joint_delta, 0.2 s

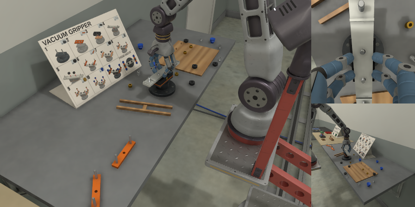R joints 10 14 124 0 43 -2, 708 -72 100, 0 0 -100, 99 -14 0, 31, tips 18 -23 146, 18 23 146, -18 23 146, -18 -23 146. Torso joints 379. Base. Camera 270 809 750, 36 -67 -65, -88 -47 0

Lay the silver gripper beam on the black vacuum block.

R500504502500493500485t500512496i500482494m500482494r500516495 B500500500
